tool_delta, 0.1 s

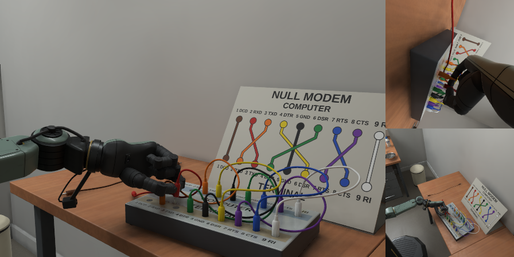R -24 238 714, 84 27 -48, 51 -4 86, 0, tips 22 44 129, 26 66 131, 8 54 75, -14 52 67. Base. Camera 326, 0 17 99, 100 0 0

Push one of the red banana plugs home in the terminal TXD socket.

R501500500500499500500t501509496i501492496m500500501r500500500 B500500500
